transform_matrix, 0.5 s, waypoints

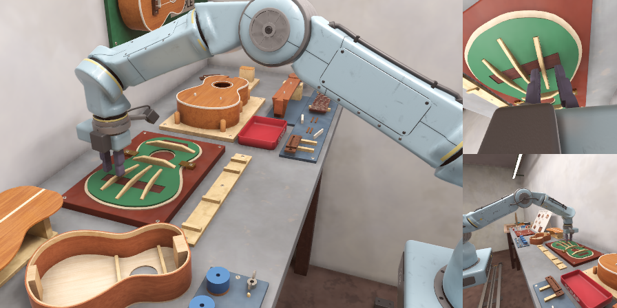R 732 -58 49, 0 0 -100, 99 -16 0, 22. Base. Camera 282 548 488, 29 -82 -49, -94 -34 2
matrix: 0.158 0.987 -0.002 0.732 0.987 -0.158 -0.002 -0.058 -0.003 -0.002 -1.000 0.049; gripper: 0.022
base: 0.000 0.000 0.000

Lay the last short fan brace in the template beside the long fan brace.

matrix: 0.159 0.987 -0.001 0.732 0.987 -0.159 0.001 -0.058 0.001 -0.002 -1.000 0.067; gripper: 0.021
base: 0.000 0.001 0.000
